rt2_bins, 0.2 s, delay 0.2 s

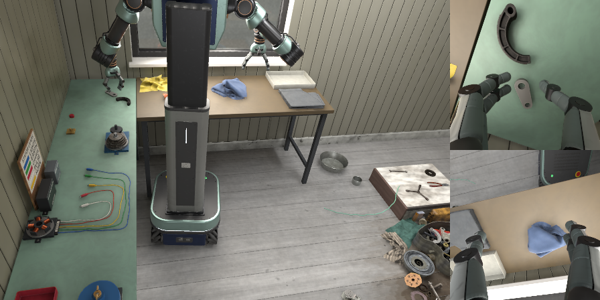R 352 -379 271, 0 0 -100, 0 100 0, 126, tips 0 -75 146, 12 74 147, -12 74 147. L 371 461 69, -1 0 -100, -60 80 0, 46, tips 0 32 145, 12 -31 146, -12 -31 146. Base. Camera -1546 -55 1123, 79 -8 -61, -4 -100 8

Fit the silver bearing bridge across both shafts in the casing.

0 128 128 128 128 128 128 0 128 128 128 128 128 128 128 128 128 139 137 125 128 128 146 163 128 128 128 128 128 128 128 128 128 128 128 128
